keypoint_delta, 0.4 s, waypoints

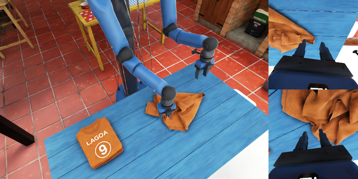R 123 830 440, -1 100 0, 96 1 27, 40. L 370 732 660, 4 100 -7, 93 -1 36, 47. Base. Camera 1676, -6 79 61, 100 7 0

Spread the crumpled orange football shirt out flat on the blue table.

R500546500500500500501500498 L446532382489501506491500529 B500500500
